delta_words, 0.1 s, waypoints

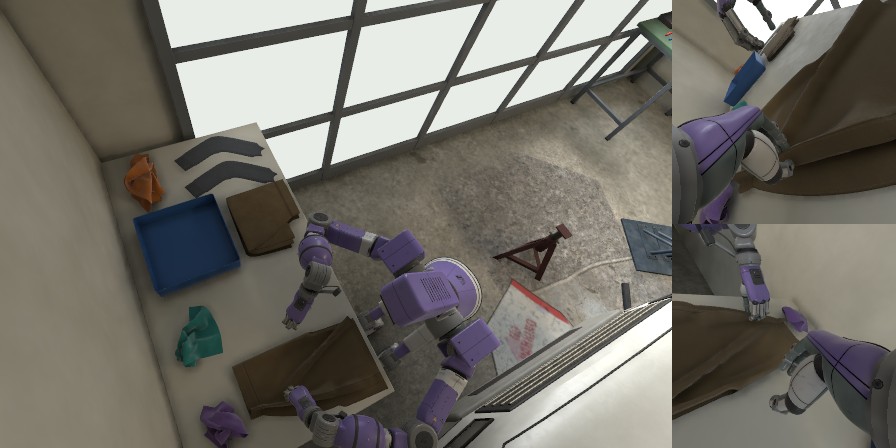R 68 1333 326, 1 100 0, -54 0 -84, 41, tips 15 19 124, 21 75 125, 4 75 126, -13 75 122. L 78 1434 68, -20 98 -7, 48 3 -87, 15, tips 16 -35 122, 20 -64 124, 4 -66 124, -12 -66 122. Base. Camera 1469, 13 87 47, 99 -15 0

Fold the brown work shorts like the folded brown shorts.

R ccw 1 open 1t500500500i500500500m500500500r500499500 L away 1 tipnear 1 open 5t499507503i501498502m500500501r499500500 B500500500
